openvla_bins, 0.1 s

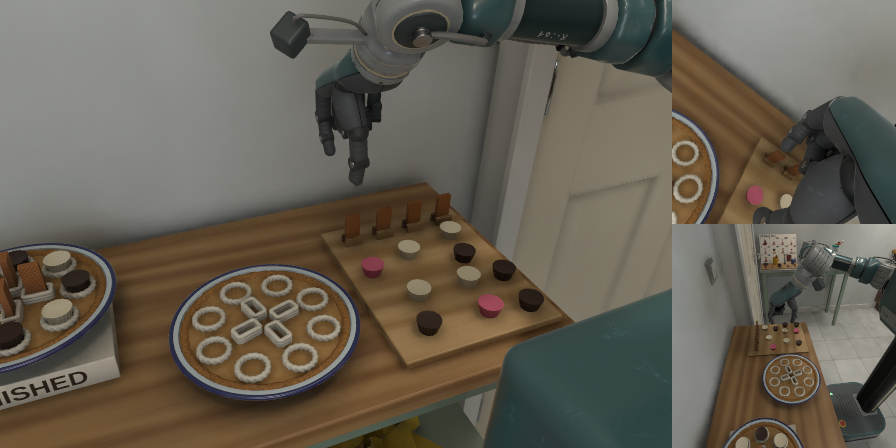R 7 -75 648, 0 83 56, -40 -51 76, 37, tips 15 10 124, 16 81 125, 6 44 74, -10 40 66, -21 39 60. Base. Camera 528, 0 -83 -56

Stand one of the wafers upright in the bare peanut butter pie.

129 128 140 128 128 128 60 128 130 128 128 126 128 128 128 128 128 128 128 128 128 128 128 128 128
